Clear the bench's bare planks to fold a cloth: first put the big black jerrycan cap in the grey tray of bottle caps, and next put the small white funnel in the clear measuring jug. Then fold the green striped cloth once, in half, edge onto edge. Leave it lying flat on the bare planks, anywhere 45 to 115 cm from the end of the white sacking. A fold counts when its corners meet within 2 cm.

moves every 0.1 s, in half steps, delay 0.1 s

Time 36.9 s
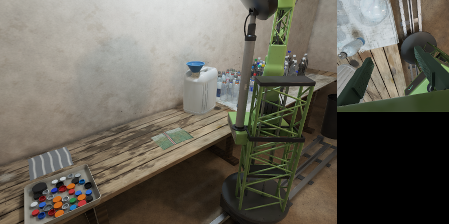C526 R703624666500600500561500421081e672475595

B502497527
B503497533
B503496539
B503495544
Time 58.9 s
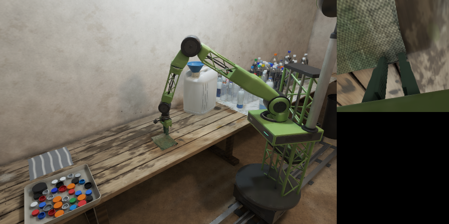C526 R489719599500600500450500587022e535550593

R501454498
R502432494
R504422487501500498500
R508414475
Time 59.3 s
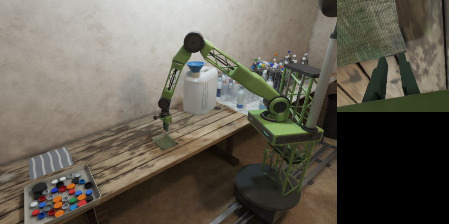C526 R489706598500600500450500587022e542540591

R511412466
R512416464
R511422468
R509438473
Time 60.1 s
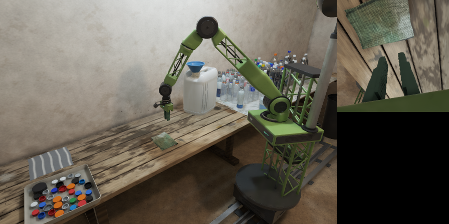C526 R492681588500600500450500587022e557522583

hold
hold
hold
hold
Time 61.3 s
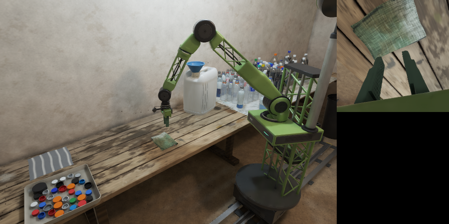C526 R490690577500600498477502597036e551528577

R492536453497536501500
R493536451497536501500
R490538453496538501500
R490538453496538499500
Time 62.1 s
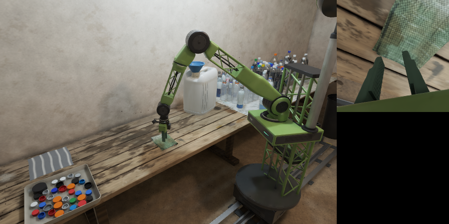C526 R487711558499600495528505596036e539543564

R499558496
R498538499
R500518500
R500506500
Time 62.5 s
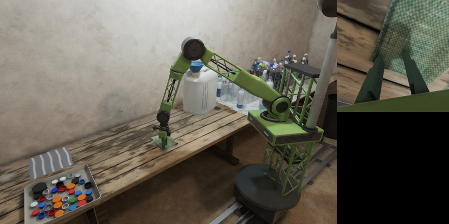C526 R487719557499600495529505596036e534550564

hold
hold
hold
R497500495500500500520
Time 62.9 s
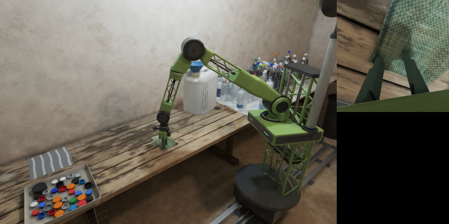C526 R487719557499600495529505596036e534550564

R497498491
R497498489
R497500491502500501500
R499506496505500497500
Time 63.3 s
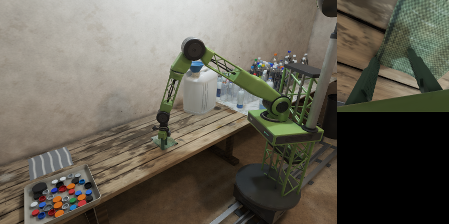C526 R486718555498600496529504596055e535549562

R499506497509500497500
hold
hold
R502504501
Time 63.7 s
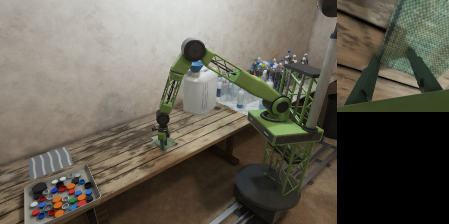C526 R486718555500600500529500596055e534550560

hold
R502500501
R502484501
R502462501
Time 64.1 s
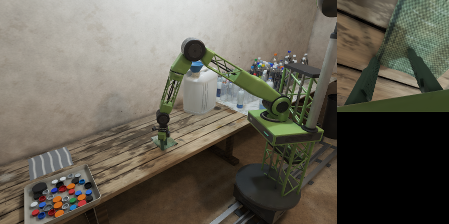C526 R486717555500600500529500596056e535549560

R506436496
R511420491
R521412482
R527412475
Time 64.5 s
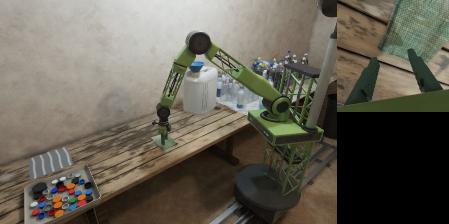C526 R488701553500600500529500596056e544536559

R528416471
R527422475
R523436480
R518452485
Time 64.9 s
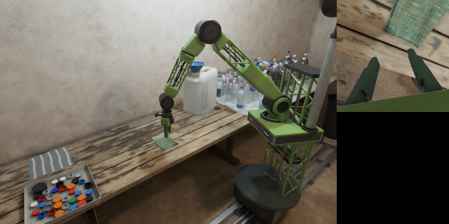C526 R495683547499600500529500596056e556524556

R509476490
R503492497
hold
hold
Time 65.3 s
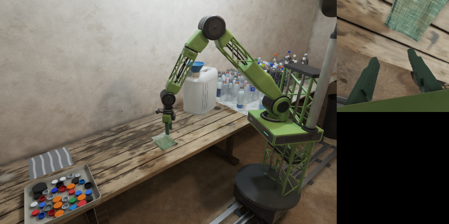C526 R495681546500600500529500596056e559521556

hold
hold
hold
hold
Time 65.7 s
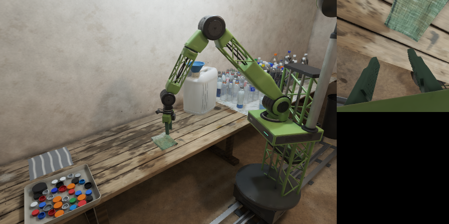C526 R495681546500600500529500596056e559521556

hold
hold
hold
hold
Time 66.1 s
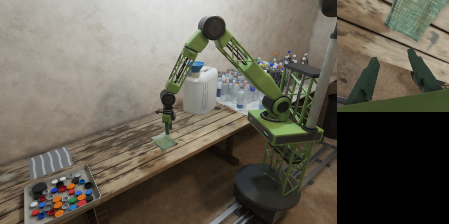C526 R495681546500600500529500596056e559521556

hold
hold
hold
hold
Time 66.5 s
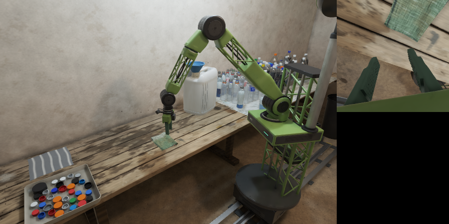C526 R495681546500600500529500596056e559521556

done
